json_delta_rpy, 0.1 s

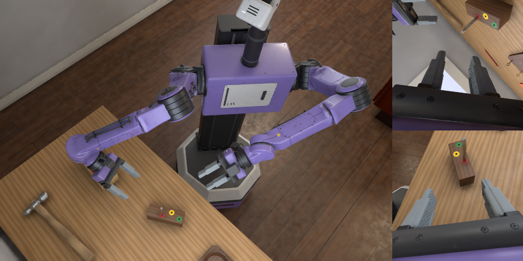R 441 -457 142, 38 67 -63, 89 -45 6, 76. L 471 -205 212, 28 -86 -43, 62 51 -60, 40. Camera 904 -348 1280, -50 10 -86, 10 99 6

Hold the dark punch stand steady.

{"right": {"position": {"x": 10.8, "y": 6.3, "z": -9.1}, "rotation": {"roll": -0.1, "pitch": 0.8, "yaw": 1.2}}, "left": {"position": {"x": 3.2, "y": -14.3, "z": -6.8}, "rotation": {"roll": 3.2, "pitch": -5.6, "yaw": -2.5}}}
